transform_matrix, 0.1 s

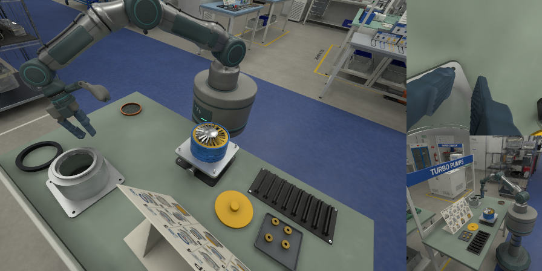R 672 -86 110, -23 30 -93, -85 41 34, 25. Base. Camera 740 572 647, -53 -49 -69, -74 66 10
matrix: -0.483 -0.846 -0.226 0.672 -0.860 0.410 0.305 -0.086 -0.166 0.341 -0.925 0.110; gripper: 0.025
base: 0.000 0.000 0.000

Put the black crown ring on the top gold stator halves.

matrix: -0.423 -0.895 -0.140 0.718 -0.900 0.398 0.175 -0.116 -0.101 0.200 -0.975 0.095
